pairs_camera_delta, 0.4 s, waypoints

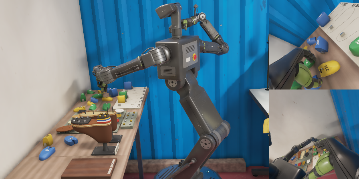R 305 -431 2073, -43 65 -63, -88 -14 46, 96, tips 15 -12 123, 21 106 124, 4 106 125, -13 107 122, -28 104 102. L -235 17 2231, -4 95 30, -13 29 -95, 59, tips 15 -10 124, 24 -84 125, 6 -84 125, -10 -40 66, -21 -39 59. Base. Camera 694, -9 -95 -29

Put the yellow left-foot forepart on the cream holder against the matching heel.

R: position x=+1 y=+0 z=+1 thumb thumb_x=+0 thumb_y=+0 thumb_z=+0 | L: position x=+5 y=+46 z=+14 rotation rx=+0.6 ry=+0.4 rz=+0.1 grip=+1 thumb thumb_x=+0 thumb_y=+1 thumb_z=+0 index index_x=+0 index_y=-1 index_z=+0 middle middle_x=+0 middle_y=+0 middle_z=+0 little little_x=+0 little_y=+0 little_z=+0 | base forward=+0 left=+0 turn_left=+0.0
